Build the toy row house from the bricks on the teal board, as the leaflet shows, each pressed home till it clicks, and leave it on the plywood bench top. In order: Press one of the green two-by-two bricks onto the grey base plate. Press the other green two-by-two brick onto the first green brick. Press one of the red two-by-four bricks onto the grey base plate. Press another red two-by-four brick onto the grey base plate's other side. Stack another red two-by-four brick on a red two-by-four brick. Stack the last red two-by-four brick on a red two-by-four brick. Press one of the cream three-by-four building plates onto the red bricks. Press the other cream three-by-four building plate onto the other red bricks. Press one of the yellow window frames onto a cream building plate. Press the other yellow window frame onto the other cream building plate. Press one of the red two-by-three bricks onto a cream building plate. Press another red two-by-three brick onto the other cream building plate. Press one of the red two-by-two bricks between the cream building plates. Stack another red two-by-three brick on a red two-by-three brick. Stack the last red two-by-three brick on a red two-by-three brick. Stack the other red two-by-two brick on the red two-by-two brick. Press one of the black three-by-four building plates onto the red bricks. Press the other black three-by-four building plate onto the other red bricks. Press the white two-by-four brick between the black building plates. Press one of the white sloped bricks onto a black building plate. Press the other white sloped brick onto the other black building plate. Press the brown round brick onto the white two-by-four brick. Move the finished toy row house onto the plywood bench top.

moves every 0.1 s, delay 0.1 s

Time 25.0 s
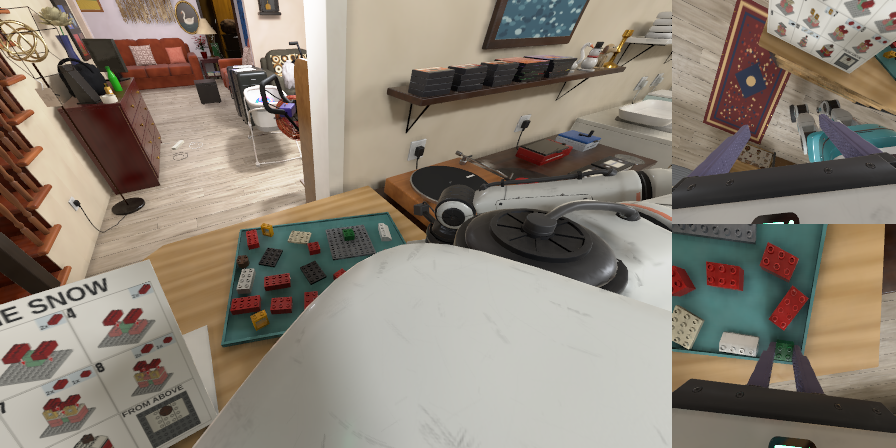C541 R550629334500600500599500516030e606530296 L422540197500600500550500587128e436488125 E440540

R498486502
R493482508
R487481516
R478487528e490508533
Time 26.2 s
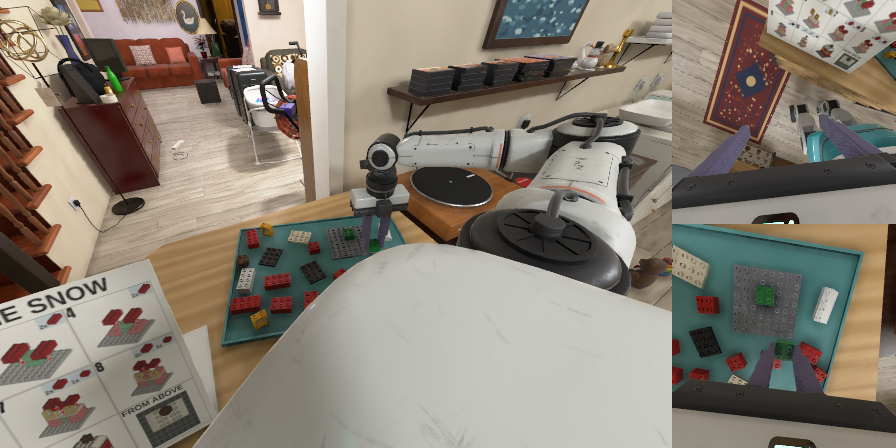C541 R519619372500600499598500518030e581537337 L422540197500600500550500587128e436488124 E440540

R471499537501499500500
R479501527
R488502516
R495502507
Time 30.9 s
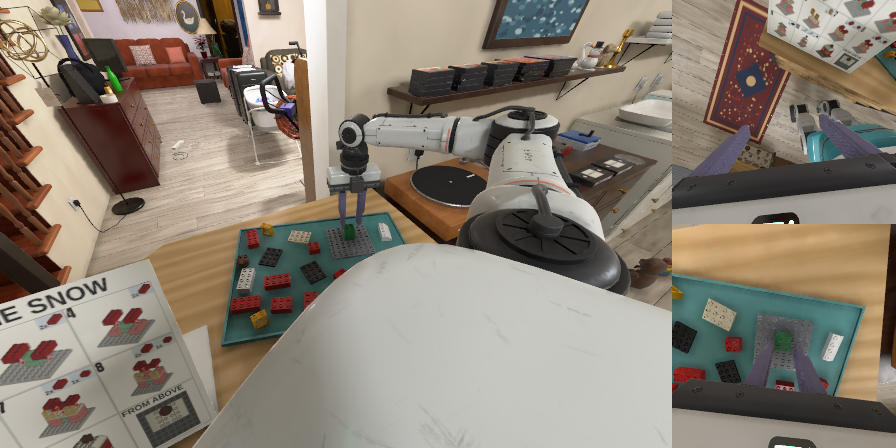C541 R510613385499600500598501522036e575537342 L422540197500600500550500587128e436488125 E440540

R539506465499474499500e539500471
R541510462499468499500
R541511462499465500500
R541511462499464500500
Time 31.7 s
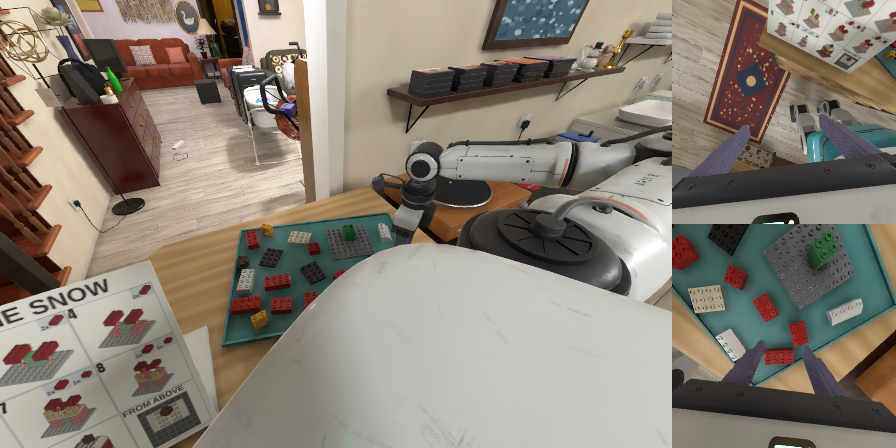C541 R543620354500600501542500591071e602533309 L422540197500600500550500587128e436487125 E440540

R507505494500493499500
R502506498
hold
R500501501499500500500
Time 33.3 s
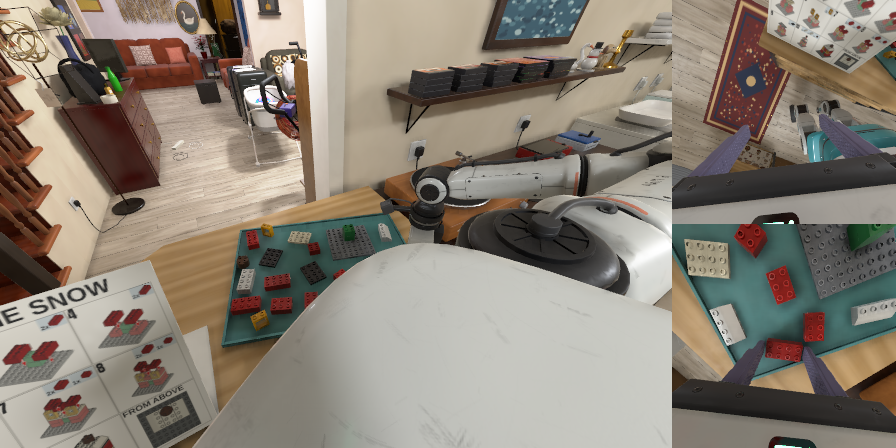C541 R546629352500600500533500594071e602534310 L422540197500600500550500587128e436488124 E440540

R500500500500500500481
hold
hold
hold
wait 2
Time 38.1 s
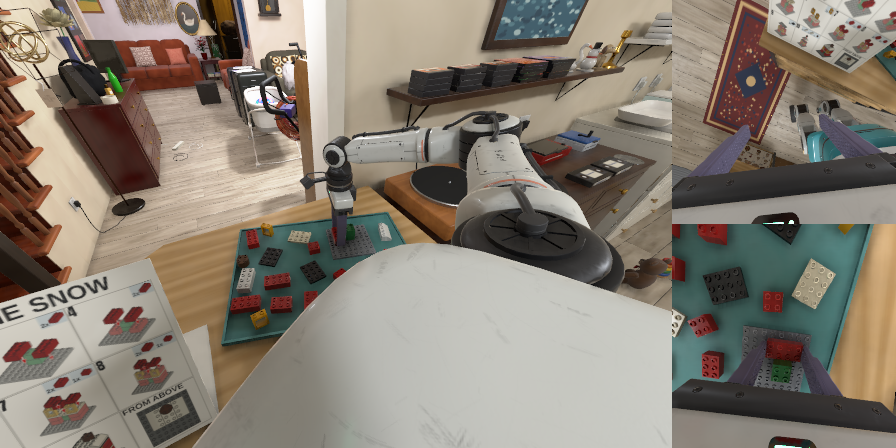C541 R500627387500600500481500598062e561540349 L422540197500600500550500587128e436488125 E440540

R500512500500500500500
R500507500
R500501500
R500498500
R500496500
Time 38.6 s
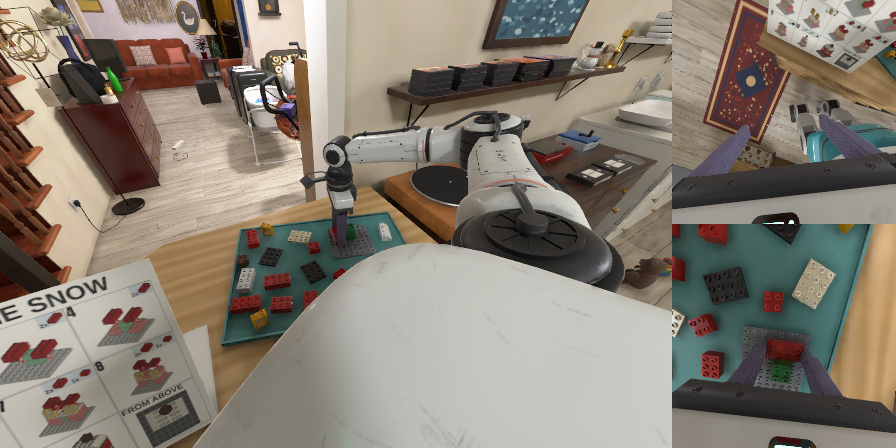C541 R500627386500600500481500598062e562540348 L422539197500600500550500587128e436487125 E440540

hold
hold
hold
hold
hold
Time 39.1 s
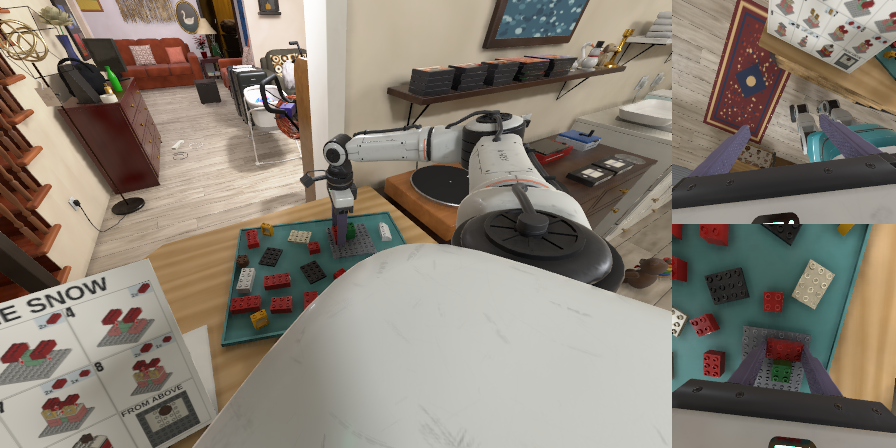C541 R500626386500600500481500598062e562540348 L422539197500600500550500587128e436487125 E440540

R500501500
R500503500500500500510
R500503500500500500506
hold
hold
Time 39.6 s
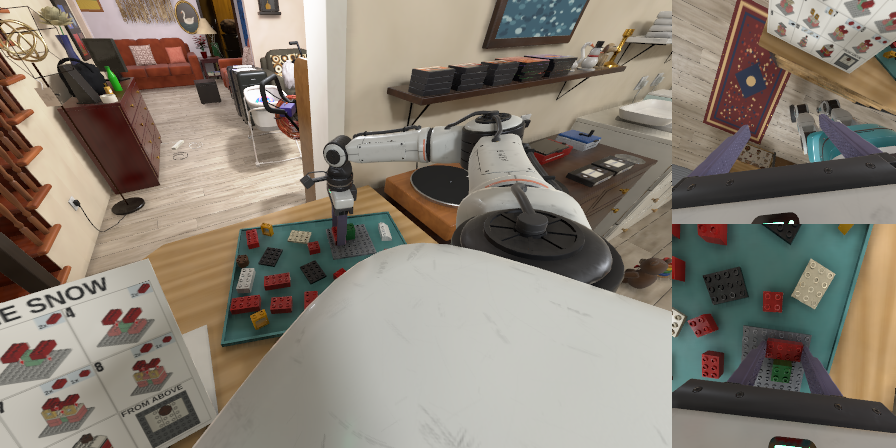C541 R500627386500600500481500598062e562540348 L422539197500600500550500587128e436487125 E440540

hold
hold
R500499500
R500492500
R499484499
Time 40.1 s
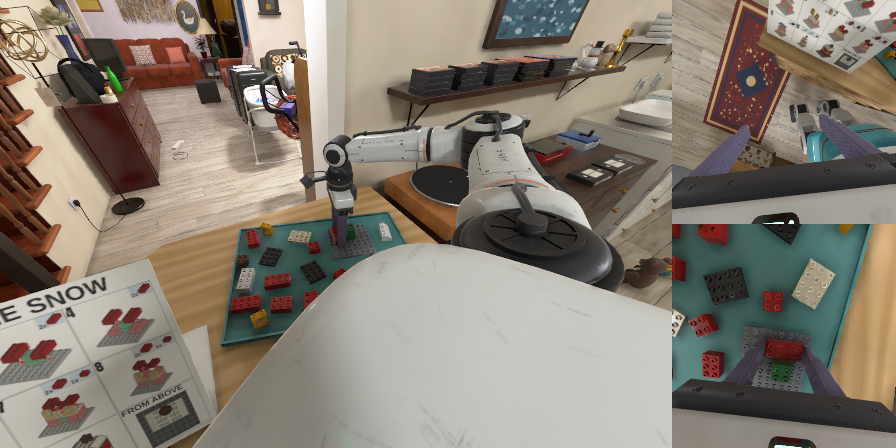C541 R500625386500600500481500598068e563540348 L422539197500600500550500587128e436487125 E440540

R494478494500498500500
R488476488500494500504
R480485479500485500500
R472496471500476500500
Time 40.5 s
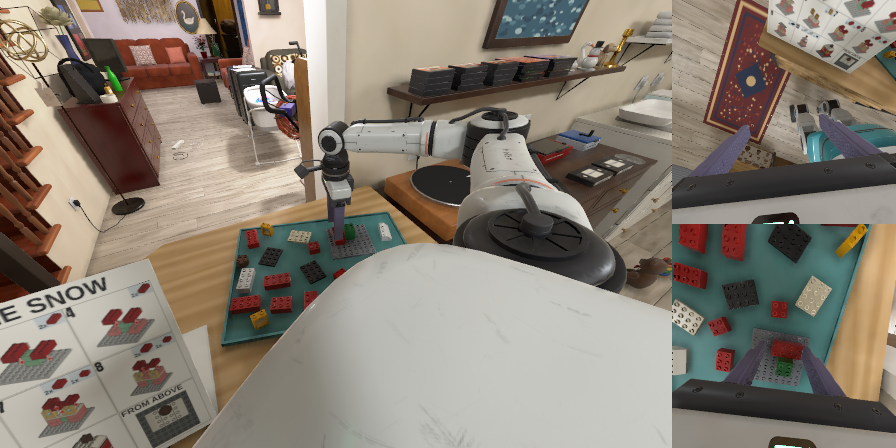C541 R495617381500600501470499595068e562539349 L422539197500600500550500587128e436487125 E440540

R470502468500468499500e483501508
R469503468499463500500e480500508
R469503468499459500500e479500507
R469504467500457500500
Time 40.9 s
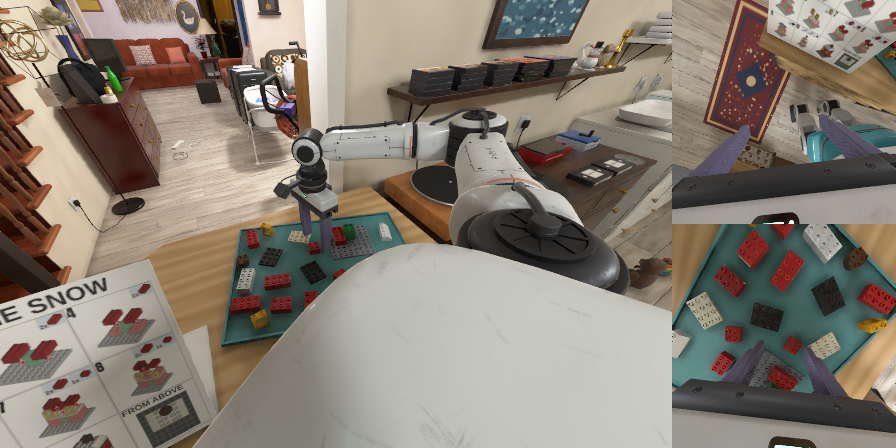C541 R481618367500600500424500565072e554540352 L422540197500600500550500587128e436488125 E440540

R469504467500457500500
R469503467499459500500
R470503468499462500500
R471503470500467501500
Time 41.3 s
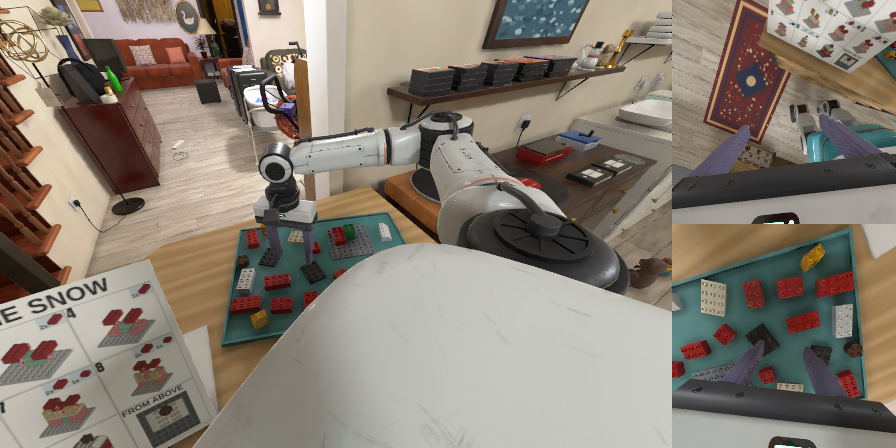C541 R467620352501600500400501508072e541542354 L422540197500600500550500587128e436488125 E440540

R477503477500476501500
R485503485500484500500e483500501
R493504493500492500500e492497501
R498505498e499500500
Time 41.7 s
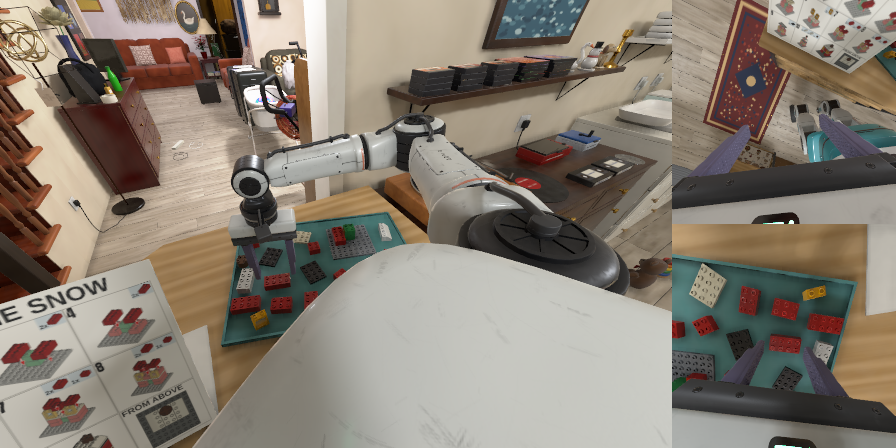C541 R460620345501600501402501481072e534541355 L422539197500600500550500587128e437487125 E440540

hold
hold
hold
hold
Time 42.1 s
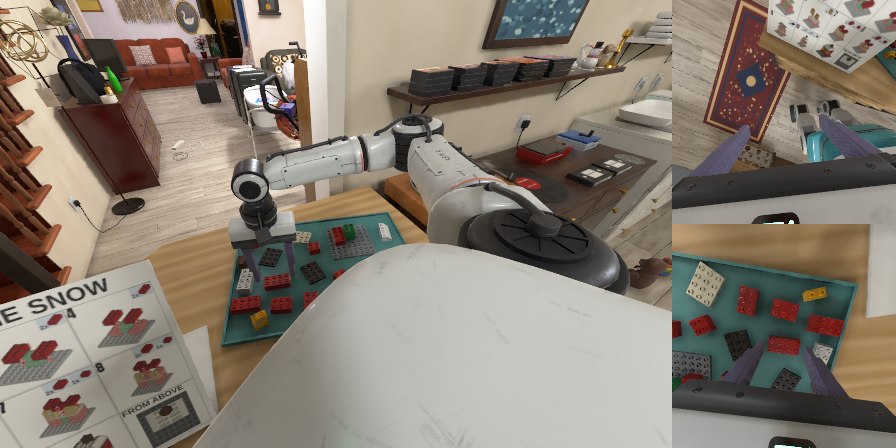C541 R460622345500600500402500481072e534543355 L422540197500600500550500587128e436488125 E440540

R500500500
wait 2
R500503500
R501507500499499501500
R501513500
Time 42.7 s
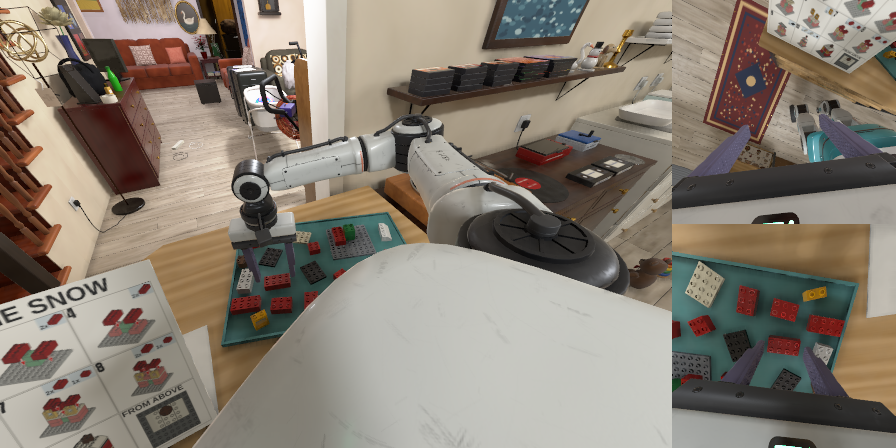C541 R460623345500600500402500481072e534543355 L422540197500600500550500587128e436488125 E440540

R501516501500500500500
R500513500
R500507500
R500503500
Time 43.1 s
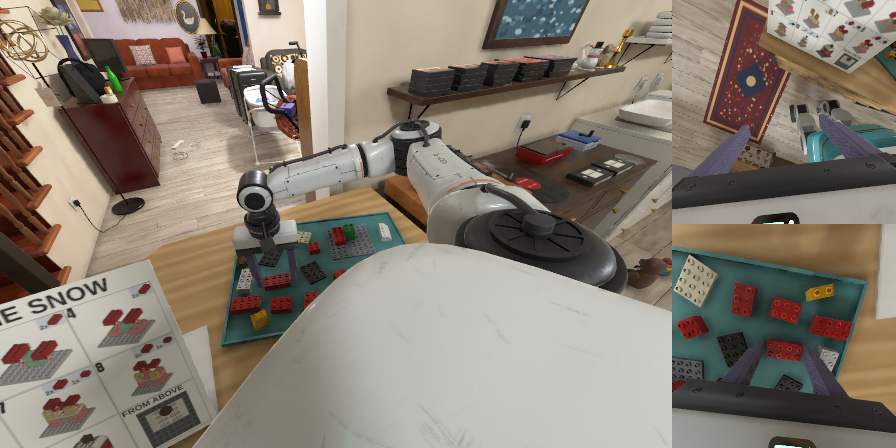C541 R461629345500600500402500481072e534545354 L422540197500600500550500587128e436488125 E440540

hold
hold
R500500500500500500480
hold
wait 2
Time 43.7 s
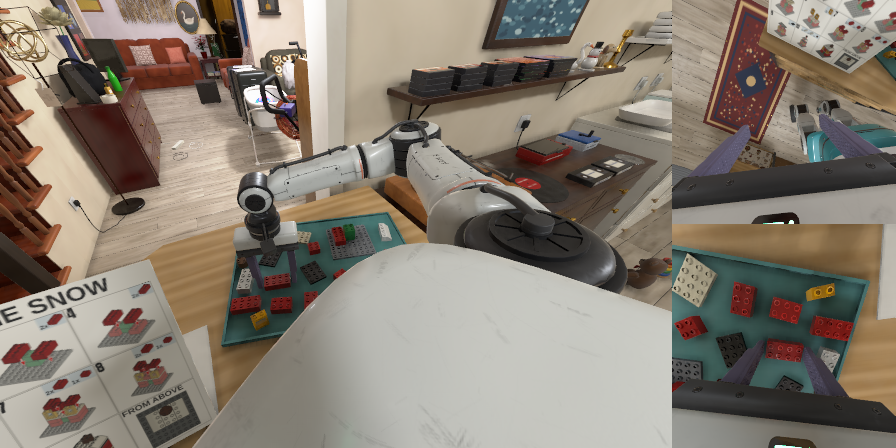C541 R461629345500600500402500481063e533545354 L422540197500600500550500587128e436488125 E440540

hold
hold
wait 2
R503494502500502500500
R508488507500506500500
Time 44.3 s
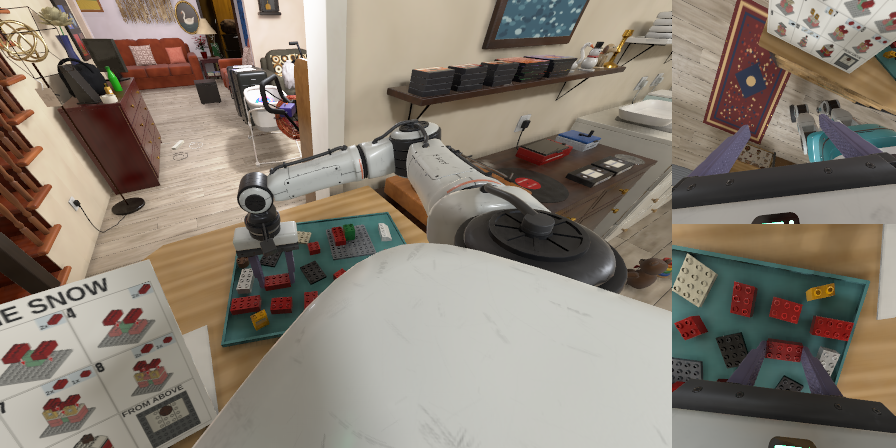C541 R461627346500600500401500483062e534544354 L422540197500600500550500587128e436488125 E440540

R521487517500514500500
R534488527500523500500
R540488532500531500500
R543487534500536499500
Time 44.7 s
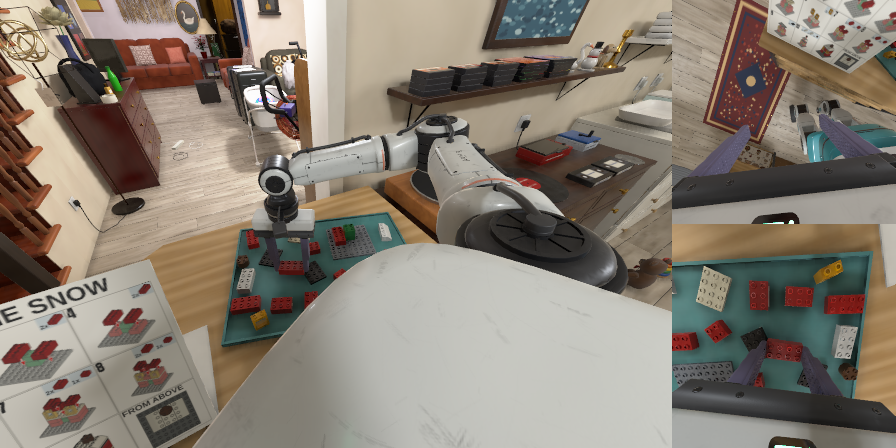C541 R476622358499600500402499522062e548542353 L422540197500600500550500587128e436488124 E440540

R543487534500540499500
R543487534500542500500
R544488534500542500500
R543487535500541499500
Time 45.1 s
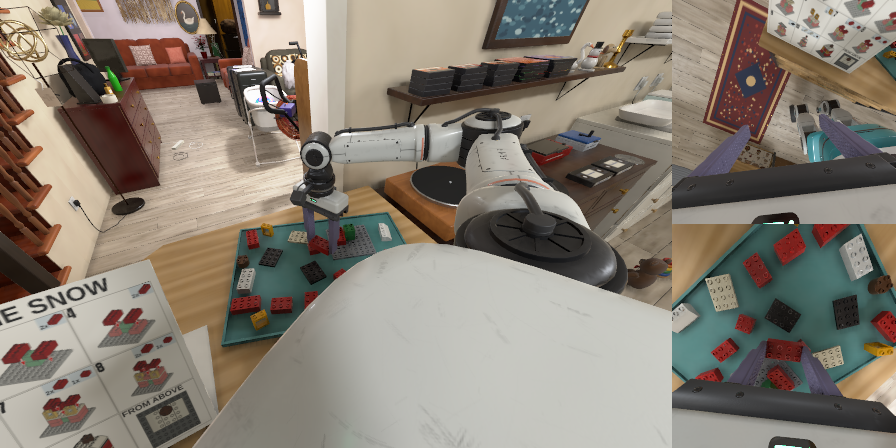C541 R496616373499600500435499576062e565539347 L422540197500600500550500587128e436488125 E440540

R543487535500538499500
R542489534500534499500
R539495530500526499500e515500492
R532503525500518500500e510501495
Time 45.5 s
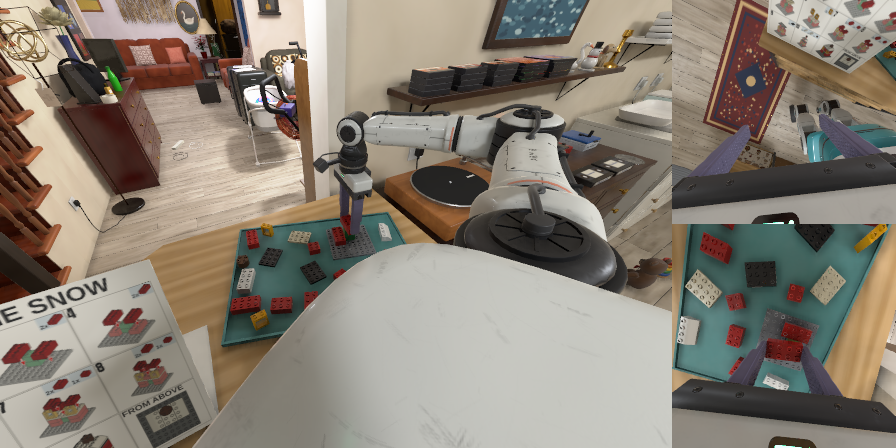C541 R513612387500600499476501597062e573536343 L422539197500600500550500587128e436487125 E440540

R519517516501509500500e504501498
R507527506e498500502
R501527501e496501504
R500520500500500500500e497501503
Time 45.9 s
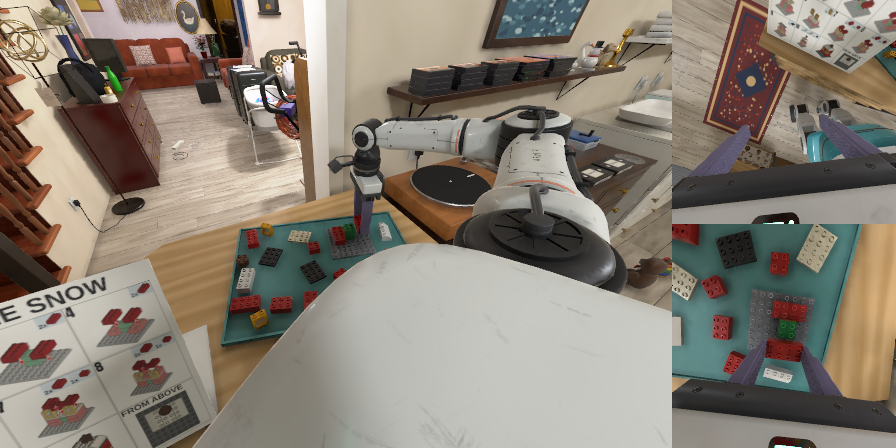C541 R517621389500600500480500598062e573537343 L422539197500600500550500587128e436487125 E440540

R500512500e498501502
R500506500e499501501
hold
R499501500
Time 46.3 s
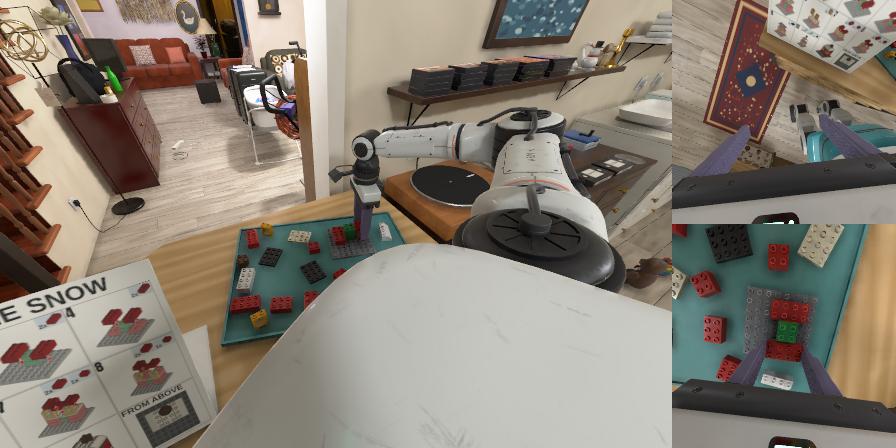C541 R517625389500600500481500598062e573537343 L422539197500600500550500587128e436487125 E440540

hold
hold
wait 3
R498501499
R496502498
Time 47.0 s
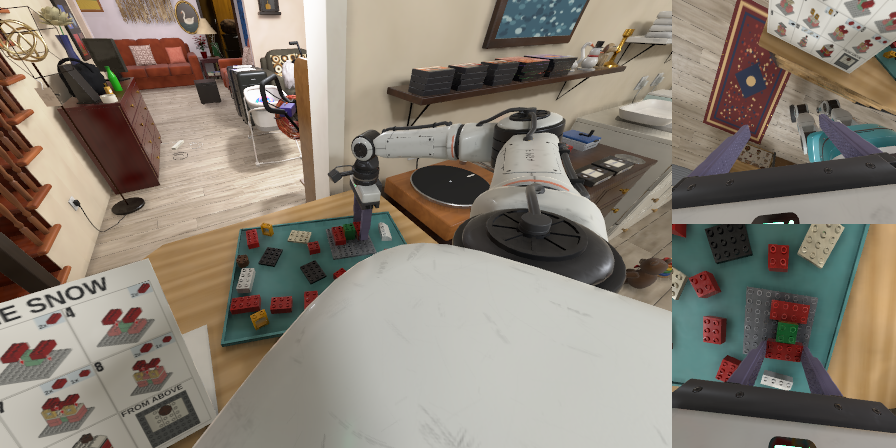C541 R516625389500600500481500598062e572537343 L422539197500600500550500587128e436487125 E440540

R497503499
R499502500501500500500
R500503500
R501504500
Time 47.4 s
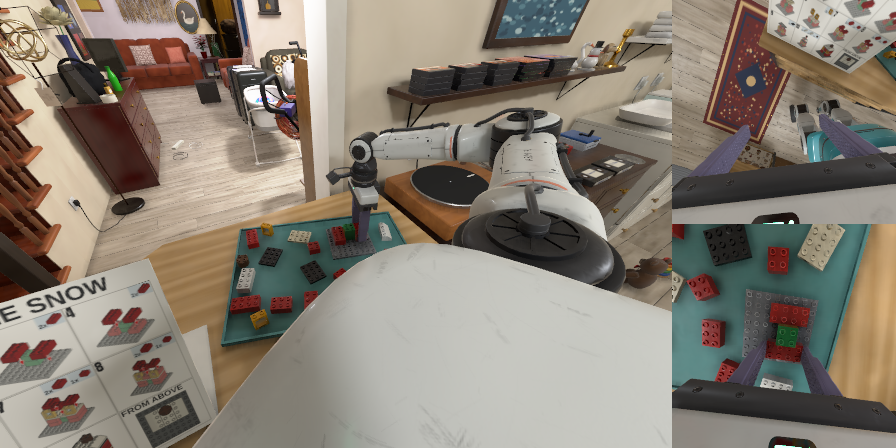C541 R515626389500600501481499598062e572537344 L422539197500600500550500587128e436487125 E440540

R501507500
R501511500
R501514500499500499500
R501515500498500499500
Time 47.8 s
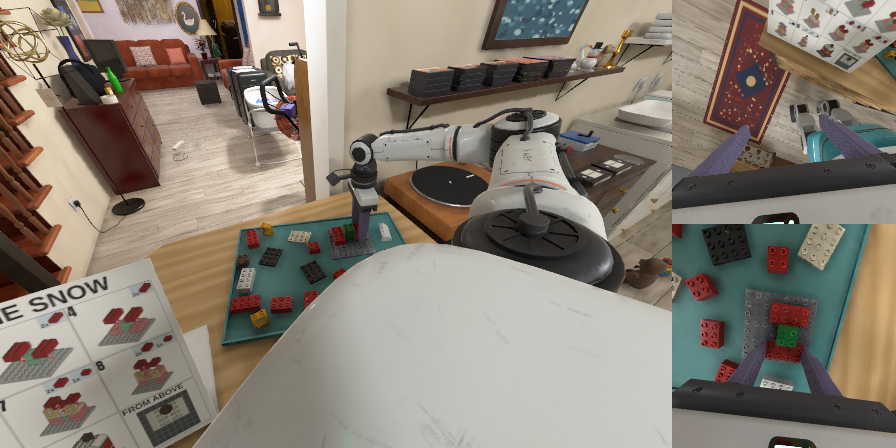C541 R515627390500600501481499598062e571538345 L422540197500600500550500587128e436488125 E440540

R501514500500500500500
R501514500501500500500
hold
R501513500500500500500
R501507500
R501502500
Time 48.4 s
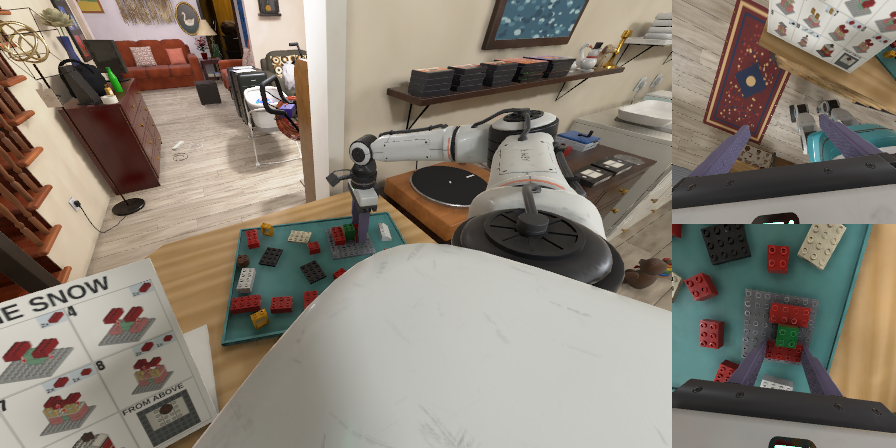C541 R516627389500600500481500598062e571538344 L422540197500600500550500587128e436487125 E440540

R501499500
R500497500
hold
hold
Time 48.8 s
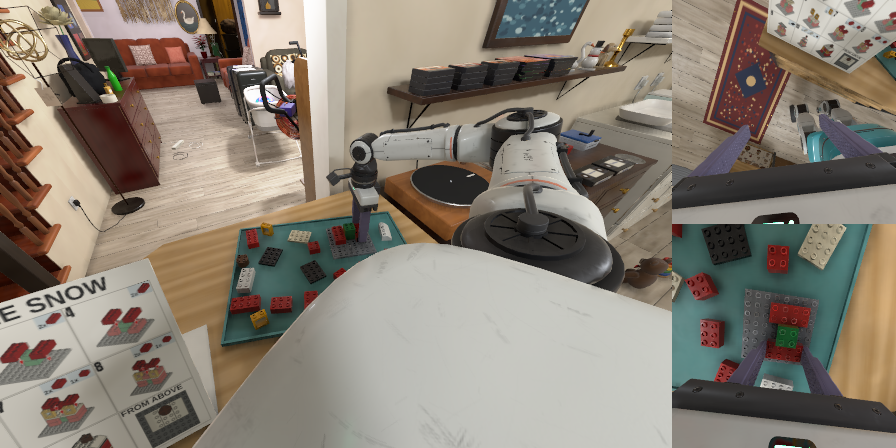C541 R516626389500600501481499598062e572537344 L422539197500600500550500587128e436487125 E440540

R500499500
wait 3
R500501500
R500503500500500500510
R500503500500500500506
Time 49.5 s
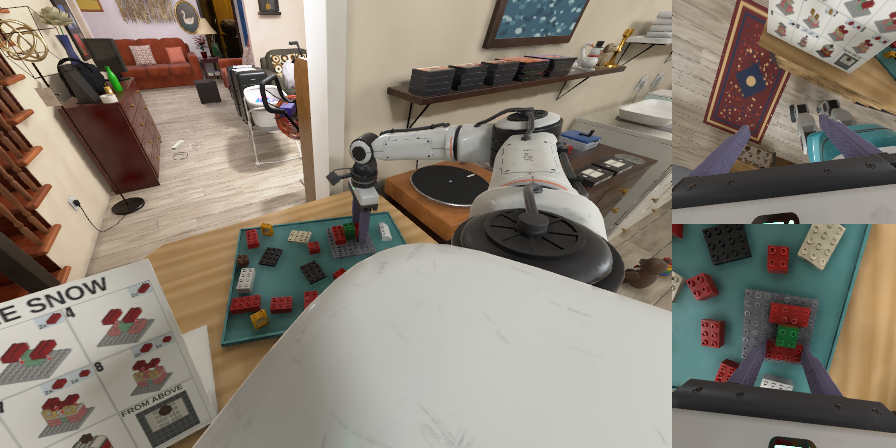C541 R516627389500600501481499598062e572537344 L422539197500600500550500587128e436487125 E440540

hold
hold
R500499500
R500492500499500501500
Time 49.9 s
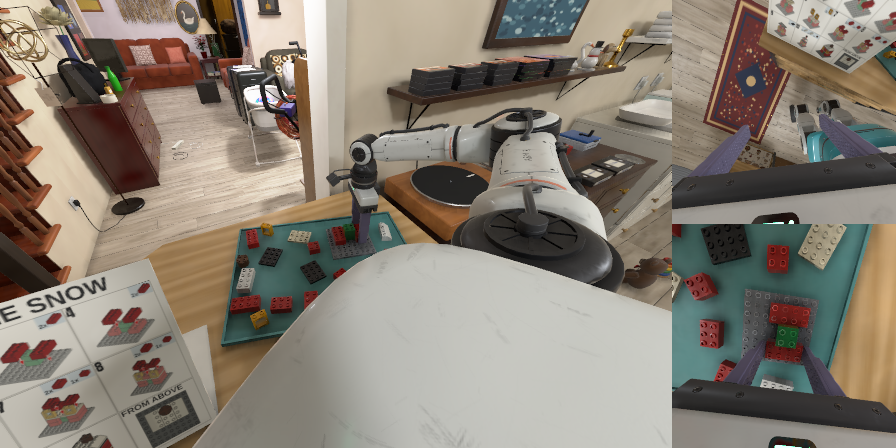C541 R516627389500600501481499598068e572537344 L422539197500600500550500587128e436487125 E440540

R498484500499500503500
R493477499500500503500
R484475498499500503503
R468482498499499503500
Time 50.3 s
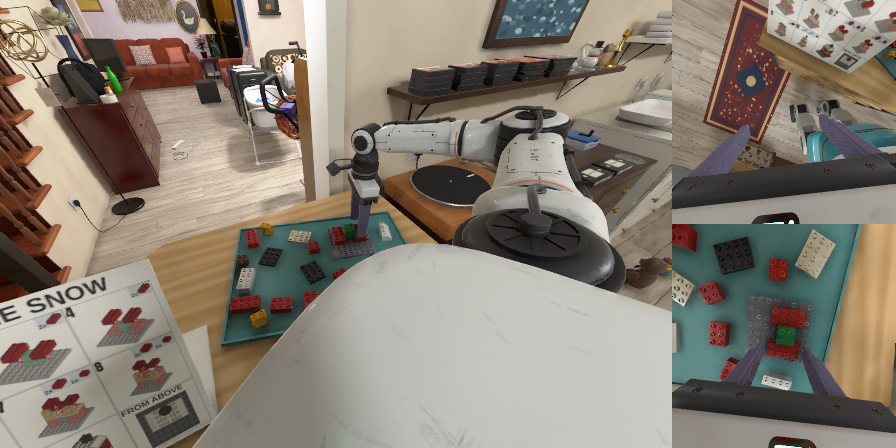C541 R512618389495600499481500598068e573537343 L422539197500600500550500587128e436487125 E440540

R453493498499498504500
R444499497499497503500
R442501496499497503500e461504518
R442502496499496504500e459502516
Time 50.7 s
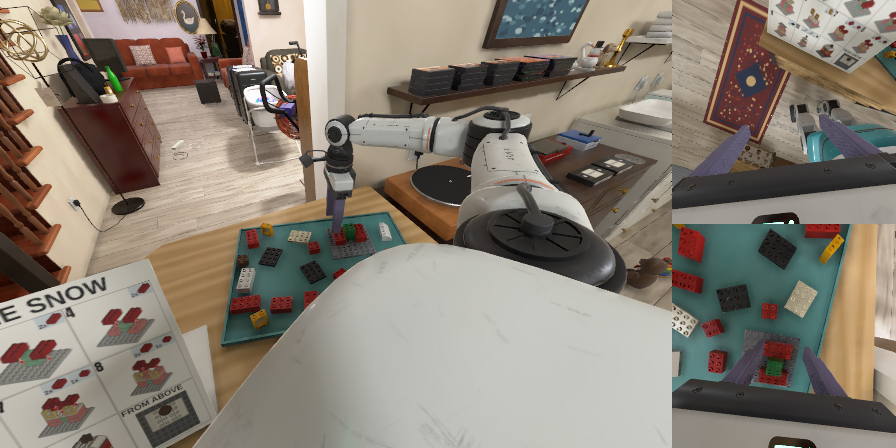C541 R489616387491600497477500597071e559539350 L422540197500600500550500587128e436487125 E440540

R442501497500496504500e459502512
R441501497500496504500e455505510
R441502496499496504500e454504507
R442502496499497504500
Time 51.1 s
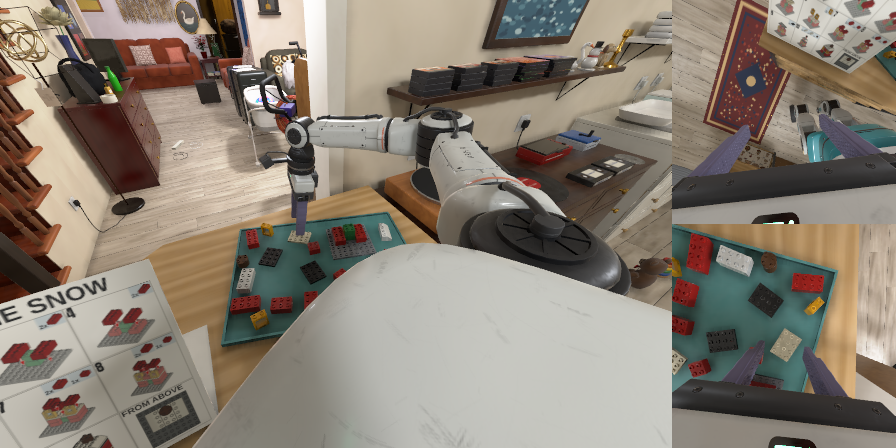C541 R463617386486599495471501596071e539541354 L422540197500600500550500587128e436488125 E440540

R442501497500497504500
R444501496500497503500
R449502497499498503500
R465505498500498503500
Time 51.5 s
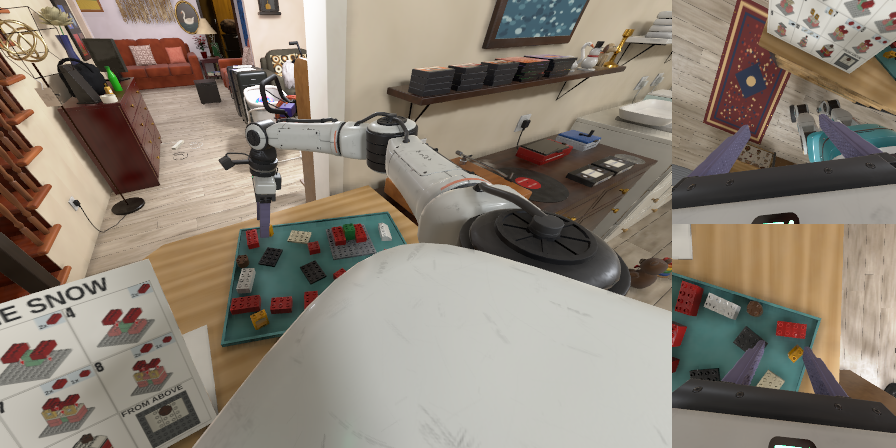C541 R437618384481598492467501594071e517543353 L422540197500600500550500587128e437487125 E440540

R483509500
R494509501
R499507501500500501500
hold
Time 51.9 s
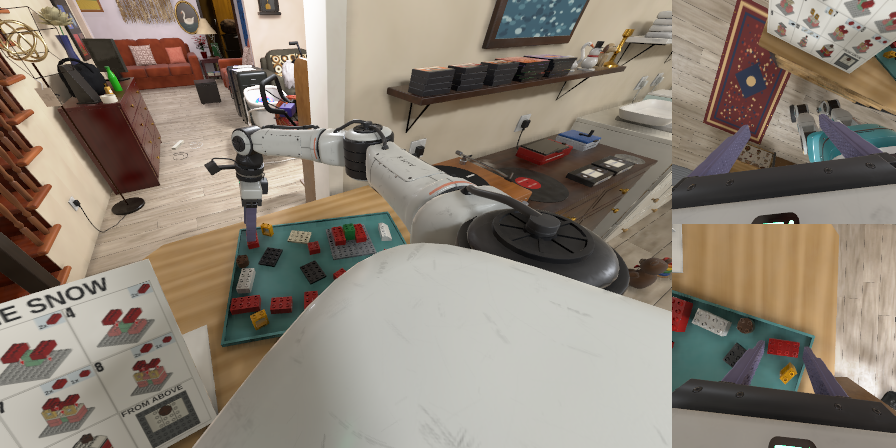C541 R434621384480598493466500594071e512545352 L422539197500600500550500587128e436487125 E440540

hold
R500500500
hold
hold
R501504500
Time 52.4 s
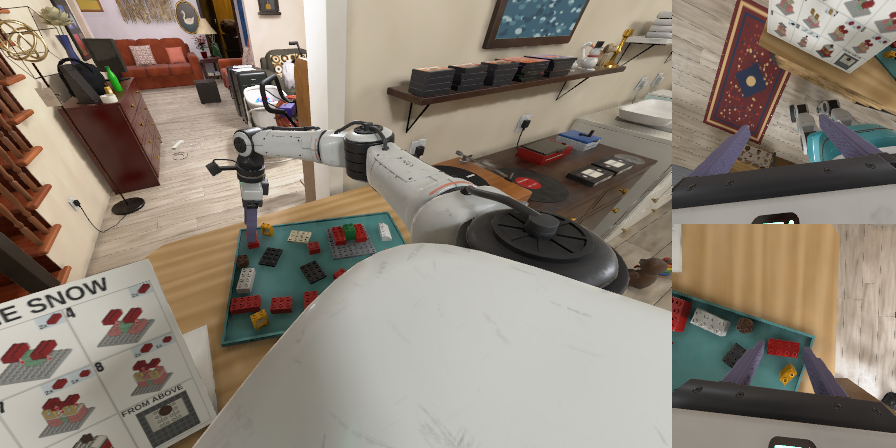C541 R434621385480598493466500594071e512545352 L422539197500600500550500587128e436487125 E440540

R501508500
R501513500
R500517500
R500514500500501500500
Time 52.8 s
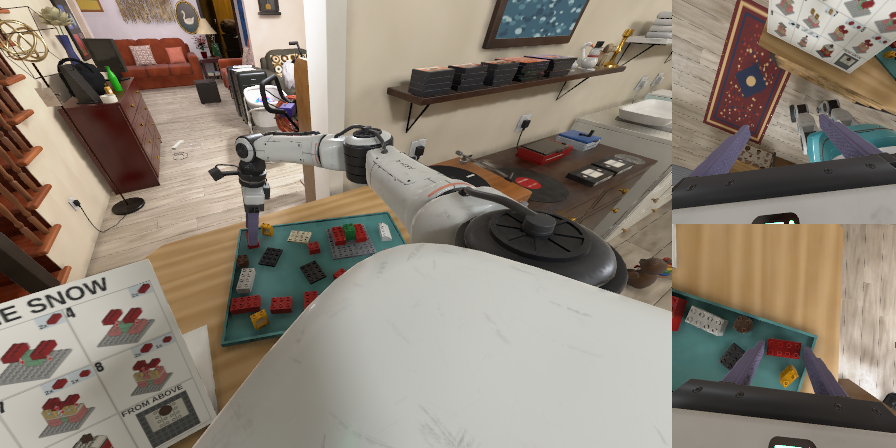C541 R435626385480598492466500594071e512548352 L422539197500600500550500587128e436487125 E440540

R500508500
hold
hold
R500500500500500500481
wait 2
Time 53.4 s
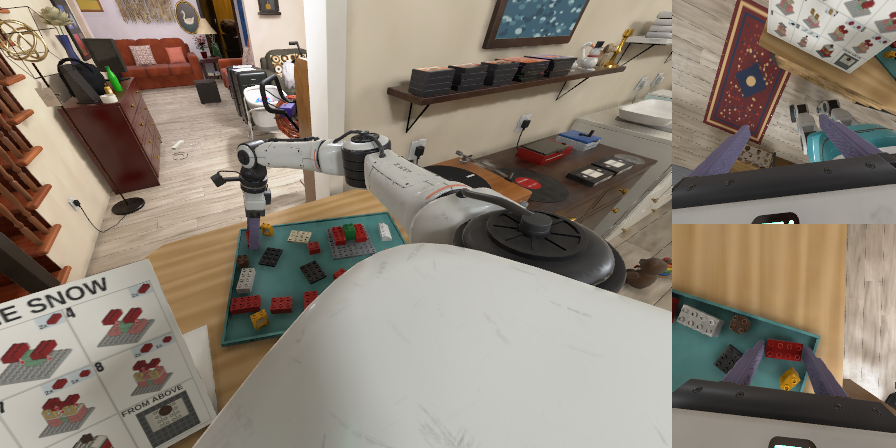C541 R435628385479598493466500594071e512549351 L422539197500600500550500587128e436487125 E440540

hold
hold
hold
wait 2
R500493500
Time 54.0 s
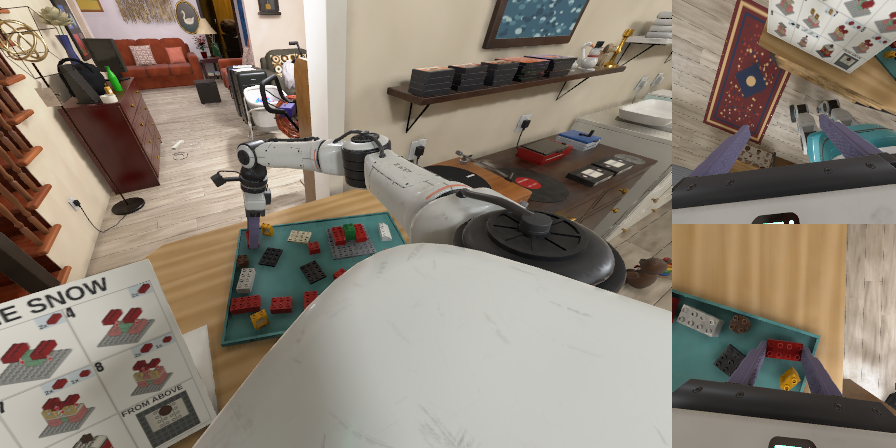C541 R435628385479598493466500594062e512549351 L422539197500600500550500587128e436487125 E440540

R500485500e502489502
R501477500
R504473500
R514475500
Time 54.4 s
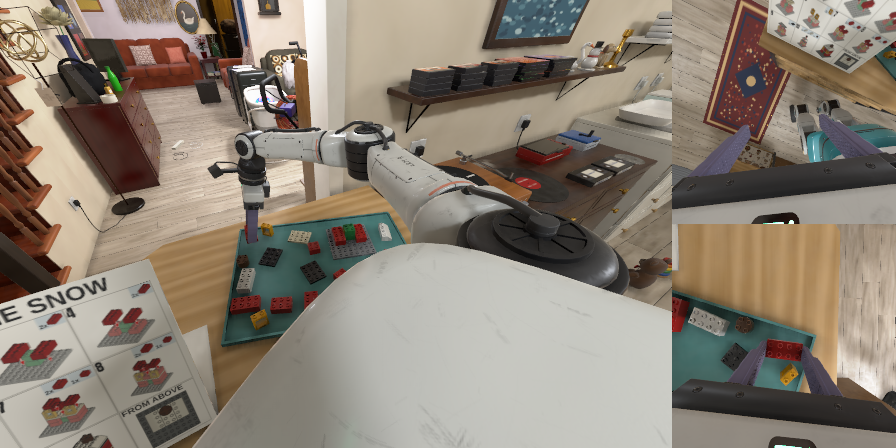C541 R435619385479598493467500594062e514544353 L422540197500600500550500587128e436487125 E440540

R525480500500501500500
R540488501500502500500
R552494501499503500500
R556497501499504500500
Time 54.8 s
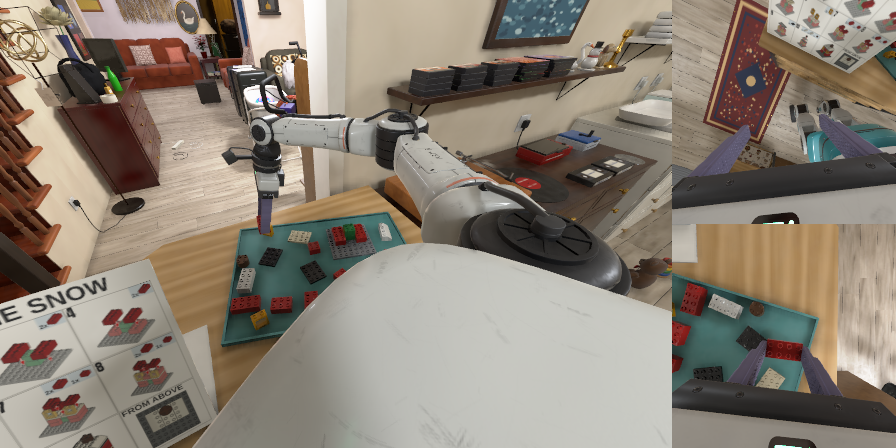C541 R452613385479598494470499595062e533541355 L422540197500600500550500587128e436488125 E440540

R557498501499504500500
R557498501499504499500
R557498502499505499500
R557497502499504499500
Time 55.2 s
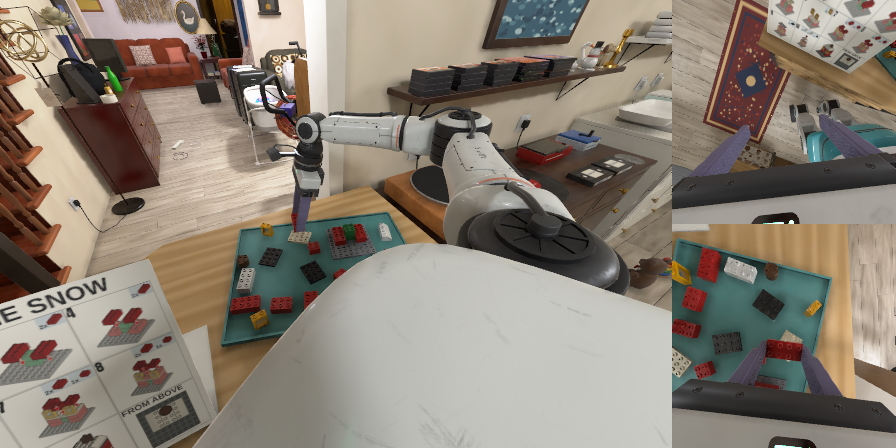C541 R477612385479598496476499597062e556539351 L422540197500600500550500587128e436488125 E440540

R555498501499503500500
R547506501499503500500
R536514501
R520517500
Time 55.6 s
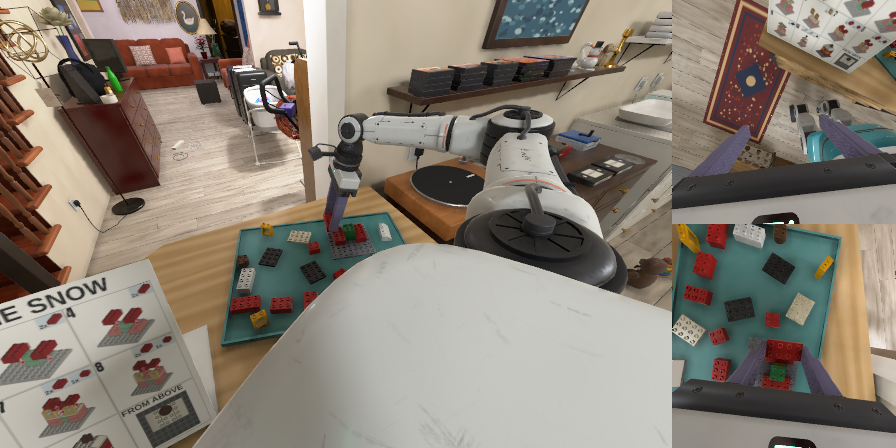C541 R497615386478598496480500598062e571537344 L422540197500600500550500587128e436488125 E440540

R507516500
R501511501
R499506501
R499503500
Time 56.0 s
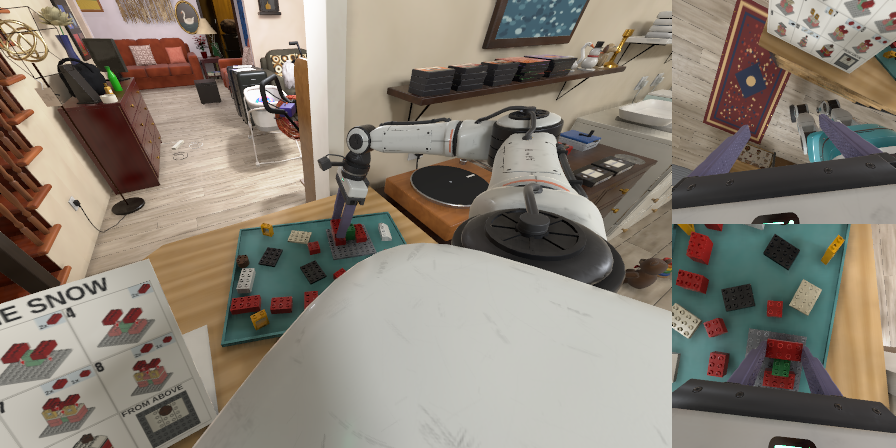C541 R499620386479598495480500598062e571537344 L422540197500600500550500587128e436488125 E440540

hold
hold
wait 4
R502501500500501500500
R504502501
